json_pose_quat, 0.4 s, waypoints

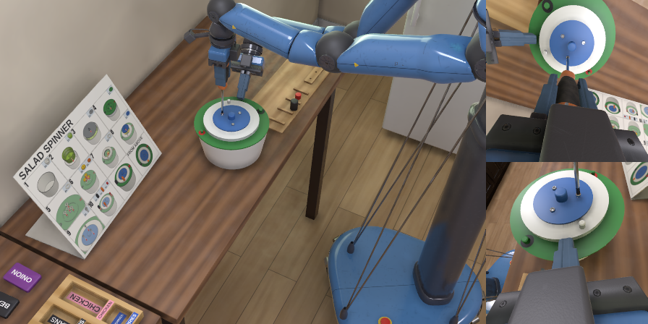R 558 -257 132, 27 78 -57, 95 -32 1, 0. L 614 -173 277, 1 -2 -100, 35 94 -2, 30. Base. Camera 651 1219 1458, -5 -67 -74, -100 6 0
{"right": {"position": [0.558, -0.257, 0.132], "rotation": [0.268, -0.718, -0.519, -0.379], "gripper": 0.000}, "left": {"position": [0.614, -0.173, 0.277], "rotation": [0.006, 0.179, 0.984, -0.009], "gripper": 0.030}, "base": [0.000, 0.000, 0.000]}

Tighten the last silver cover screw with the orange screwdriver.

{"right": {"position": [0.559, -0.257, 0.127], "rotation": [0.268, -0.721, -0.518, -0.375]}, "left": {"position": [0.616, -0.174, 0.282], "rotation": [0.004, -0.002, 1.000, -0.010], "gripper": 0.000}}
